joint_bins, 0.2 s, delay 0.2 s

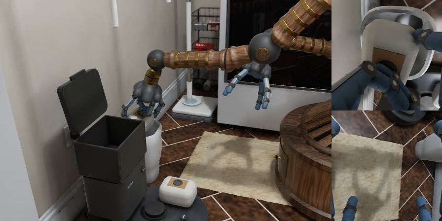R joints -19 -17 -2 120 23 -75 54, 455 25 380, 27 52 -81, 84 -54 -7, 195, tips 0 -110 179, 109 0 179, 0 109 179, -109 0 179. L joints -9 35 12 51 -6 -66 51, 872 190 314, 33 -2 -94, -59 -78 -19, 120, tips 0 71 179, -26 0 110, 0 -69 180, 15 0 140. Torso joints 21. Camera 240 1444 1013, 34 -83 -44, -93 -36 -4

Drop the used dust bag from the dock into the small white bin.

128 128 128 128 128 128 128 255 128 128 128 128 128 128 128 128 128 128 128 128 128 128 128 127 128 128 128 138 128 128 128 128 128 128 128 128 128 128 128 128 128
